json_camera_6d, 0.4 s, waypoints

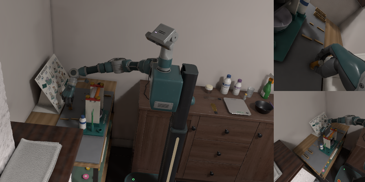R -472 95 1936, -11 85 52, -26 48 -84, 13, tips 16 33 124, 24 61 125, 7 60 125, -10 40 63, -21 39 57. Base. Camera 1194, 10 -85 -52
{"arm": {"position": [-0.472, 0.095, 1.936], "rotation": [0.959, 0.227, -0.172, -0.263, 0.476, -0.839], "gripper": 0.013, "thumb": [0.016, 0.033, 0.124], "index": [0.024, 0.061, 0.125], "middle": [0.007, 0.060, 0.125], "ring": [-0.010, 0.040, 0.063], "little": [-0.021, 0.039, 0.057]}, "base": [0.000, 0.000, 0.000]}

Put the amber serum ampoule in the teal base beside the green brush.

{"arm": {"position": [-0.470, 0.075, 1.924], "rotation": [0.959, 0.227, -0.172, -0.263, 0.476, -0.839], "gripper": 0.000, "thumb": [0.017, 0.049, 0.119], "index": [0.022, 0.051, 0.122], "middle": [0.005, 0.051, 0.121], "ring": [-0.010, 0.040, 0.059], "little": [-0.021, 0.040, 0.054]}, "base": [0.000, 0.000, 0.000]}
